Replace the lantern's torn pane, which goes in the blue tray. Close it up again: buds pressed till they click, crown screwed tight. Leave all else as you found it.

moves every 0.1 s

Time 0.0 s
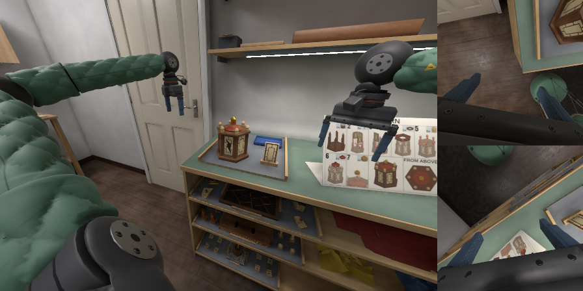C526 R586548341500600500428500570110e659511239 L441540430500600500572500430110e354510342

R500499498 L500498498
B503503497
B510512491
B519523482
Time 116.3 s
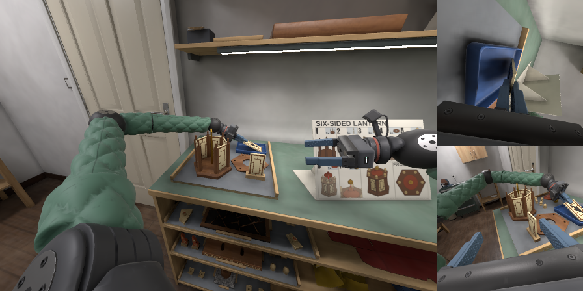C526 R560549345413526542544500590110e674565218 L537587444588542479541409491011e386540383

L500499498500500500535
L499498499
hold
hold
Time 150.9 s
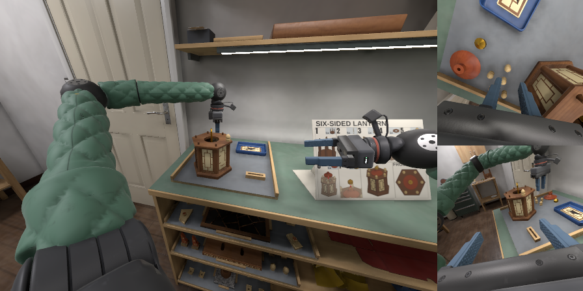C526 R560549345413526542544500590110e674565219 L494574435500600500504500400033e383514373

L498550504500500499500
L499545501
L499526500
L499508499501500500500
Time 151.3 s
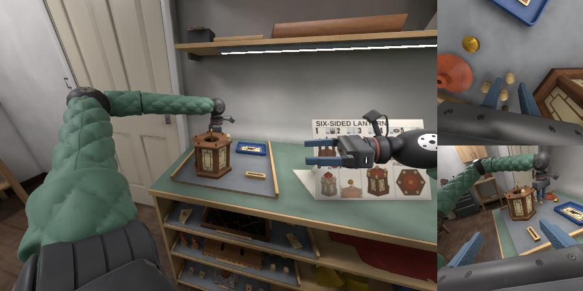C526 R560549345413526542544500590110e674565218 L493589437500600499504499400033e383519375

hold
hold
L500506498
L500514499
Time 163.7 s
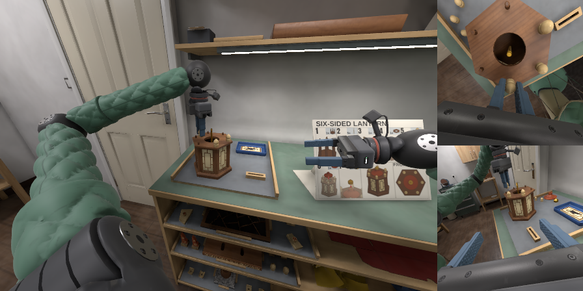C526 R561549345413526542544500590110e674565218 L478552386499600500551501414019e361535361

L491503493500498498500e484457469
L495504494e494488489
L499505495
L499502496
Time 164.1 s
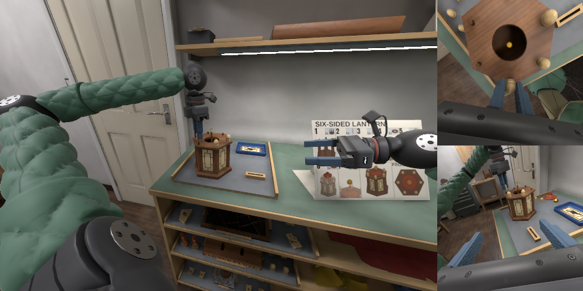C526 R561550346413526542544500590110e675565219 L476555385500600500553500415019e356524353

L499500496
hold
L500498497
hold
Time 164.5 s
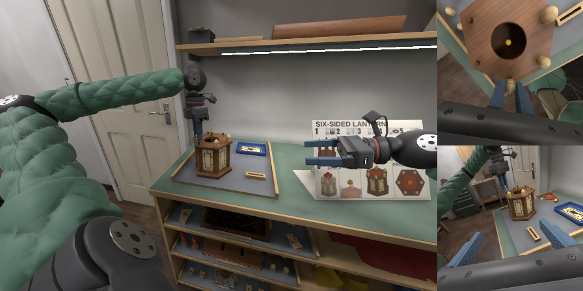C526 R561550345413526542544500590110e674565219 L475555384500600500553500415019e356523352

hold
hold
L500499499
hold
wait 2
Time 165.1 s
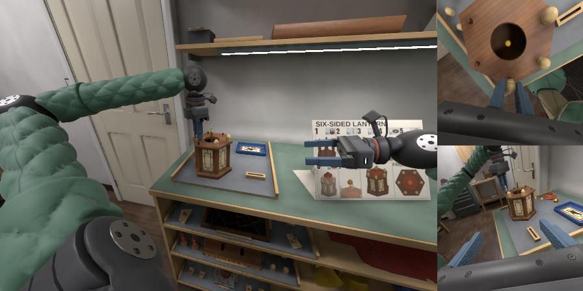C526 R561550345413526542544500590110e674565219 L476555384500600500553500415019e356523352

L499501498
L499503498501500500500
L499505498
L500506499
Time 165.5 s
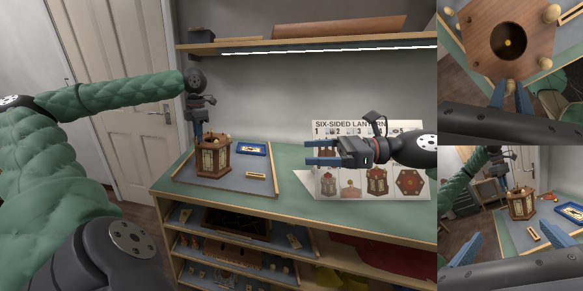C526 R561550345413526542544500590110e674565219 L475557384500600500553500415019e355523352

L500507499
L500508498
L499508498
L499507498
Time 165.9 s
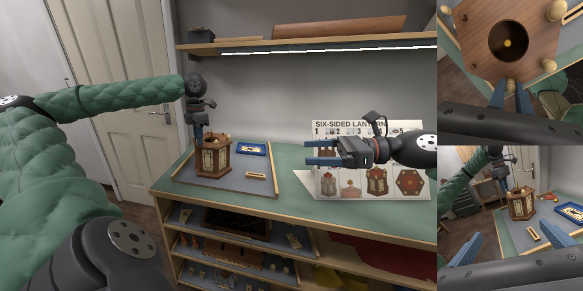C526 R561550345413526542544500590110e674566219 L476560384501600501553500415019e355524351

L499506498
hold
hold
L500502498
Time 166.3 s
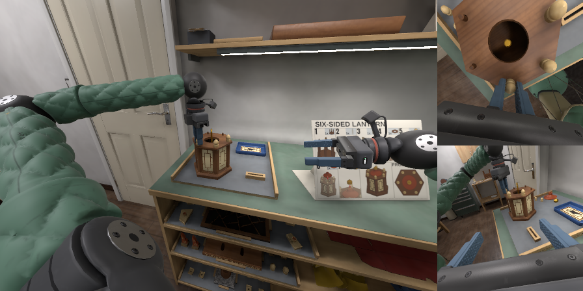C526 R561550346413526542544500590110e674566220 L475560384501600501553500415019e354523351

L500499498499500501514
hold
L500498498500500500500
hold
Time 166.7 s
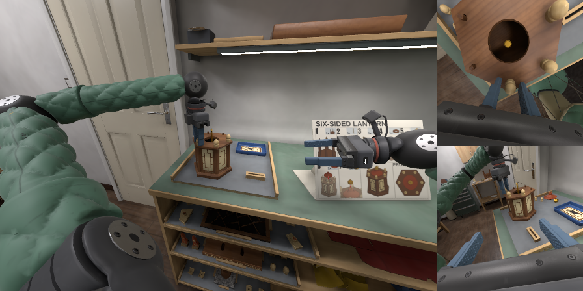C526 R561550345413526542544500590110e674565219 L476560384500600500553500415033e355524351

L499497498
hold
hold
hold
L500483499e505496504
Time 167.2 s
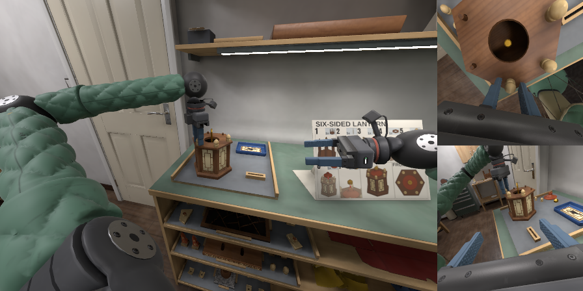C526 R561550345413526542544500590110e674565219 L475560384500600500553500415033e355524351

L500468500e506475496
L502461509500498500500e510468497
L503463522500496500500e515471503
L505479539500495500500
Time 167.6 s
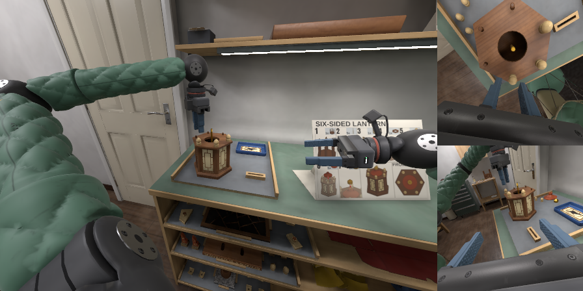C526 R561549345413526542544500590110e674565219 L476546389500600500555500417033e358513350

L507494551500494500500
L508507555500495500500
L508513554501495500500
L507517551501496500500
